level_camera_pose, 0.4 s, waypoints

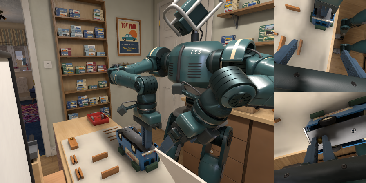R 27 294 499, 0 100 0, -48 0 88, 11. L 107 226 379, -31 82 48, 84 0 54, 100. Base. Camera 390, 0 21 98, 100 2 0
R507573375500600500452500588011 L527557345469582548584500554100 B500500500

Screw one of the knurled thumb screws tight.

R507573375499600500539500592000
